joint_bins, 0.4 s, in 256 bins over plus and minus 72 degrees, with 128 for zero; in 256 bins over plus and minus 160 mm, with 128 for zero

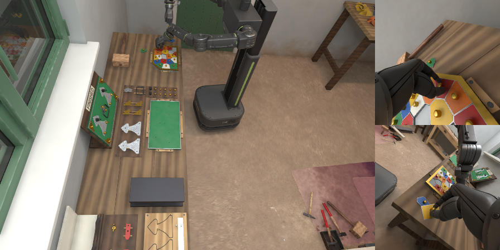R joints 71 68 -72 96 115 -71 -61, 483 -283 107, 0 0 -100, 13 99 0, 1, tips 14 30 105, 13 49 106, 5 38 54, -9 36 48, -18 34 44. L joints 84 0 -104 69 51 -60 78, 594 -108 30, 1 -2 -100, -99 14 -1, 6, tips 12 -26 105, 13 -51 106, 5 -38 54, -9 -35 49, -18 -35 44. Torso joints 664. Base. Camera 849 1437 1251, -21 -54 -81, -97 21 11

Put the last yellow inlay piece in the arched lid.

128 128 128 128 128 128 128 1 128 128 128 128 128 128 128 128 128 128 128 128 128 128 128 135 139 130 149 130 119 130 31 128 129 128 127 126 128 128 128 131 128 129 132 128 130 131 128 128 128 128
